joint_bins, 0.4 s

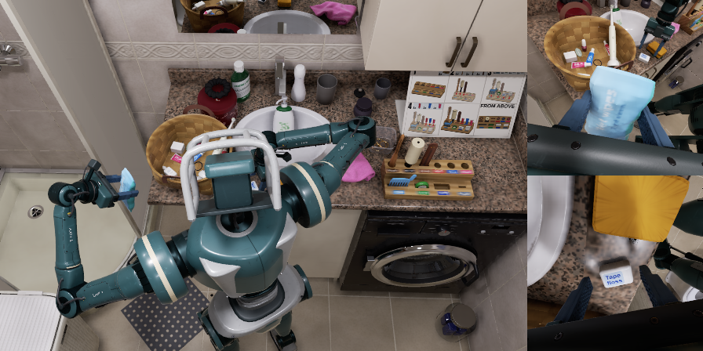R joints 66 68 -86 130 -104 70 159, 325 -208 930, 1 21 -98, -99 11 1, 68. L joints 28 49 -2 119 -78 92 -34, 397 200 1131, 14 -77 -62, -98 -18 0, 61. Torso joints 463. Base. Camera -460 182 2327, 48 -25 -84, -49 -87 -2

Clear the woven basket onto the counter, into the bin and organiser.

117 120 122 120 111 119 132 158 128 128 128 128 128 128 128 137 128 128 128 128
